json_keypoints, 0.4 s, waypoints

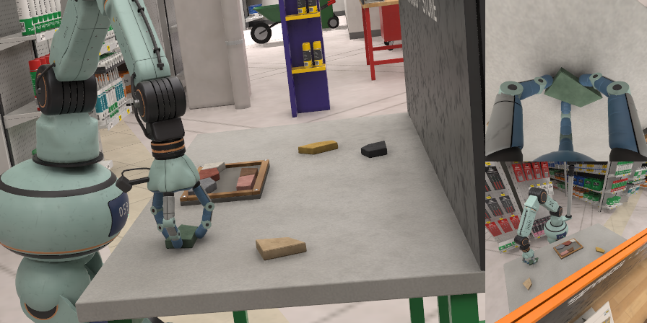R 295 -445 17, 1 -1 -100, 9 100 -1, 48, tips 0 -32 146, 28 15 146, -27 15 146. Base. Camera 621 -1813 485, -14 96 -24, 99 11 -13
{"arm": {"points": [294.6, -443.0, 137.4, 292.3, -478.2, 17.8, 298.2, -410.9, 17.0], "thumb": [0.0, -31.8, 145.7], "index": [28.3, 15.4, 145.8], "middle": [-27.4, 15.3, 145.8]}, "base": [0.0, 0.0, 0.000]}

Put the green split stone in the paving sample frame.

{"arm": {"points": [294.8, -444.0, 147.4, 292.7, -470.8, 27.5, 297.8, -418.4, 27.3], "thumb": [0.0, -25.3, 143.2], "index": [16.6, 10.6, 142.0], "middle": [-16.5, 10.3, 142.1]}, "base": [-0.7, 0.2, 0.000]}
